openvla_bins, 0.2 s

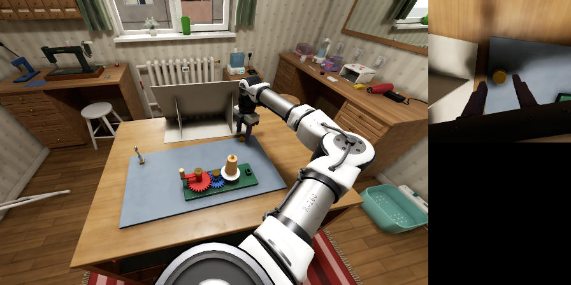R 132 -44 737, 1 72 69, 56 57 -60, 46. Base. Head 0 44. Camera 541, 0 -72 -70

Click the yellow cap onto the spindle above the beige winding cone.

127 139 139 128 128 128 107 128 128 128 128 128
